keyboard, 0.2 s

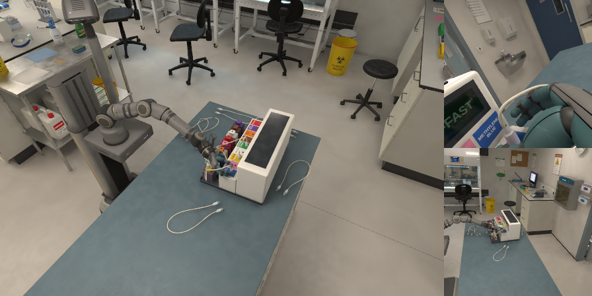R 29 970 793, 92 31 -22, -23 0 -97, 35, tips 12 16 104, 20 65 104, 5 63 105. Base. Camera 1977, -1 72 69, 100 1 0

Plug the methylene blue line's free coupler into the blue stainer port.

> a17 r6 w5 middle 0 -1 -1
